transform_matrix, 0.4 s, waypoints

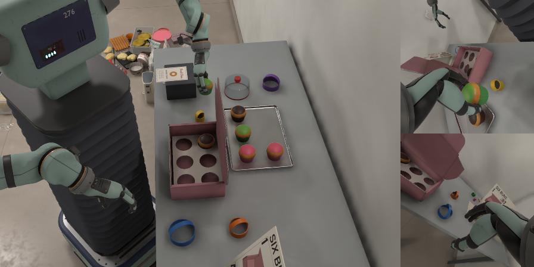R 434 -148 1012, 6 5 -100, 80 60 8, 55, tips 13 5 105, 18 73 106, 3 73 106. L 235 360 956, 21 16 -96, -60 80 0, 42, tips 13 -10 104, 17 -64 105, 3 -64 105. Base. Camera 970 -377 1880, -48 46 -75, 71 71 -2
right matrix: -0.601 0.797 0.060 0.434 0.799 0.600 0.046 -0.148 0.000 0.075 -0.997 1.012; gripper: 0.055; thumb: 0.013 0.005 0.105; index: 0.018 0.073 0.106; middle: 0.003 0.073 0.106
left matrix: -0.772 -0.599 0.212 0.235 -0.576 0.801 0.164 0.360 -0.268 0.004 -0.963 0.956; gripper: 0.042; thumb: 0.013 -0.010 0.104; index: 0.017 -0.064 0.105; middle: 0.003 -0.064 0.105
base: 0.000 0.000 0.000

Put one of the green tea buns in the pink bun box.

right matrix: -0.601 0.797 0.059 0.435 0.799 0.600 0.046 -0.148 0.001 0.074 -0.997 1.011; middle: 0.004 0.073 0.106
left matrix: -0.654 -0.736 0.176 0.280 -0.709 0.677 0.198 0.282 -0.264 0.005 -0.964 0.956; gripper: 0.027; thumb: 0.013 -0.016 0.104; index: 0.017 -0.061 0.105; middle: 0.004 -0.062 0.105
